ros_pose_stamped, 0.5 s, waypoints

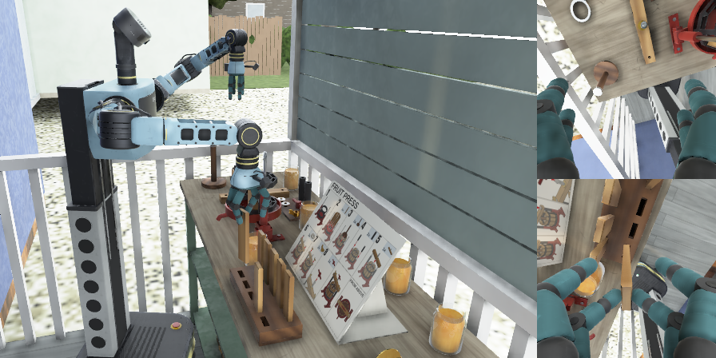R 490 -416 244, 1 0 -100, -78 -63 -1, 57, tips 19 -37 131, 19 36 131, -19 12 129, -19 -12 129. L 386 336 437, 0 0 -100, 0 -100 0, 112, tips 19 66 131, 19 -66 131, -19 -66 131, -19 66 131. Base. Camera 573 -1519 742, -2 94 -34, 100 3 2
right_pose: {position: {x: 0.4900, y: -0.4165, z: 0.2438}, orientation: {x: -0.903, y: 0.430, z: -0.004, w: 0.001}}
right_gripper: {position: 0.0568}
right_thumb: {thumb_x: 0.0186, thumb_y: -0.0366, thumb_z: 0.1311}
right_index: {index_x: 0.0186, index_y: 0.0364, index_z: 0.1314}
right_middle: {middle_x: -0.0186, middle_y: 0.0120, middle_z: 0.1293}
right_ring: {ring_x: -0.0186, ring_y: -0.0119, ring_z: 0.1293}
left_pose: {position: {x: 0.3860, y: 0.3358, z: 0.4370}, orientation: {x: 1.000, y: 0.001, z: 0.000, w: 0.001}}
left_gripper: {position: 0.1117}
left_thumb: {thumb_x: 0.0186, thumb_y: 0.0661, thumb_z: 0.1310}
left_index: {index_x: 0.0186, index_y: -0.0661, index_z: 0.1310}
left_middle: {middle_x: -0.0186, middle_y: -0.0661, middle_z: 0.1310}
left_ring: {ring_x: -0.0186, ring_y: 0.0661, ring_z: 0.1310}
base: {forward: 0.0000, left: 0.0000, turn_left: 0.000}

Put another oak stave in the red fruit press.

right_pose: {position: {x: 0.4730, y: -0.3170, z: 0.2832}, orientation: {x: -1.000, y: 0.006, z: 0.001, w: -0.001}}
right_gripper: {position: 0.0563}
right_thumb: {thumb_x: 0.0186, thumb_y: -0.0362, thumb_z: 0.1311}
right_index: {index_x: 0.0186, index_y: 0.0361, index_z: 0.1314}
right_middle: {middle_x: -0.0186, middle_y: 0.0046, middle_z: 0.1262}
right_ring: {ring_x: -0.0186, ring_y: -0.0049, ring_z: 0.1262}
left_pose: {position: {x: 0.3862, y: 0.3365, z: 0.4368}, orientation: {x: 1.000, y: 0.001, z: 0.000, w: 0.001}}
base: {forward: -0.0001, left: -0.0001, turn_left: 0.000}
